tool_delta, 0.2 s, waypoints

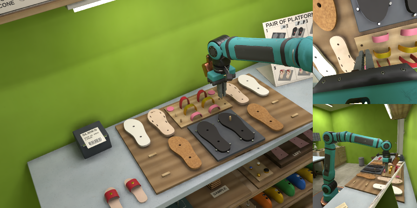R 173 852 1204, 0 100 0, -90 0 -43, 6. Camera 1746, -8 58 81, 99 13 0

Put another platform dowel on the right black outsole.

R579518483500500500494
